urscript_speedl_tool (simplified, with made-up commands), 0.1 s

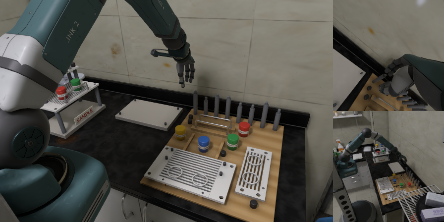R 51 410 860, -1 100 0, 49 1 87, 38, tips 15 21 124, 23 74 125, 6 74 125. Base. Camera 601, -3 53 84, 100 6 0

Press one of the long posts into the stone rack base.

speedl(in_tool([-0.047, 0.063, 0.050, 0.01, 0.01, 0.05]), a=5)
rq_move(144)
set_thumb([0.000, 0.000, 0.000])
set_index([0.000, 0.000, 0.000])
set_middle([0.000, 0.000, 0.000])
set_base([0.000, 0.000, 0.00])
